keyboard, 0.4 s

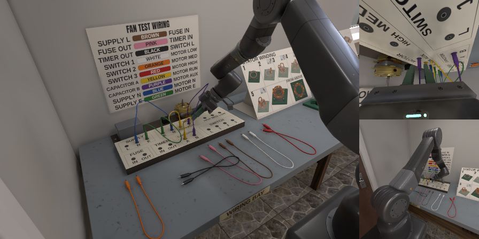R 26 443 806, -73 69 4, -2 3 -100, 24. Base. Camera 1335, -4 49 87, 100 9 0

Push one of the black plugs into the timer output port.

> d39 r84 s14 k3 e3
